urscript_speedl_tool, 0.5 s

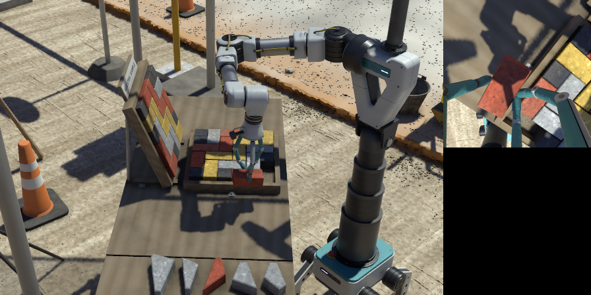R 92 1316 1732, -7 100 0, -9 -1 100, 31, tips 0 -56 200, 5 2 197, -5 2 198. Base. Camera 2288, 0 58 82, 100 0 0

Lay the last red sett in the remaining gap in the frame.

speedl(in_tool([-0.065, 0.057, -0.014, -0.07, 0.11, -1.23]), a=5)
rq_move(212)
set_thumb([0.000, 0.000, 0.000])
set_index([0.000, 0.000, 0.000])
set_middle([0.000, 0.000, 0.000])
set_base([0.000, 0.000, 0.000])
